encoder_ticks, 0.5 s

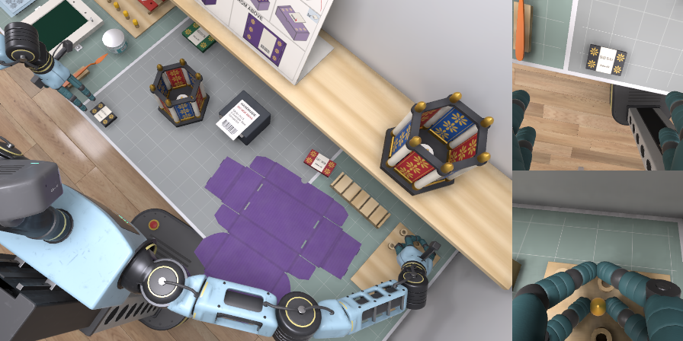R joints 84 78 -113 41 -31 41 -148, 501 -721 46, 66 -5 -75, -8 -100 0, 0, tips 19 -7 130, 19 6 130, -19 14 131, -19 -13 131. L joints 13 91 6 133 -76 103 -45, 326 321 190, 0 0 -100, 0 -100 0, 112, tips 19 66 131, 19 -66 131, -19 -66 131, -19 66 131. Torso joints 634. Base. Camera 173 -390 1154, 24 15 -96, 54 -84 0
3006,2938,759,2514,1694,2512,362,0,19,-7,130,19,6,130,-19,14,131,-19,-13,131,2192,3084,2119,3564,1183,3219,1534,112,19,66,131,19,-66,131,-19,-66,131,-19,66,131,634,0,0,2048

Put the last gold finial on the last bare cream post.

3050,2958,758,2541,1634,2524,400,0,19,-4,129,19,3,129,-19,8,129,-19,-7,129,2192,3083,2119,3564,1182,3220,1534,112,19,66,131,19,-66,131,-19,-66,131,-19,66,131,634,0,0,2048
